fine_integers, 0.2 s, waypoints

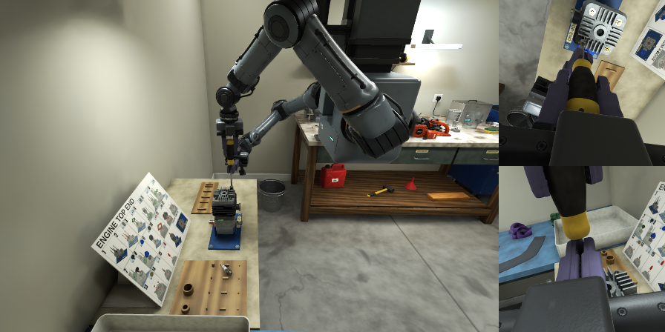R 434 -32 306, 18 98 0, 98 -18 0, 6. L 435 -30 385, 0 0 -100, 99 15 0, 30. Base. Camera 354 832 772, 1 -89 -46, -100 -1 0
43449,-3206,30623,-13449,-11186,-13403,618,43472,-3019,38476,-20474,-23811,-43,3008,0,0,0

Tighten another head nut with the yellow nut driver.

43406,-3235,30526,-13363,-11246,-13396,401,43450,-3019,38446,-25541,-18286,-47,2447,16,1,1
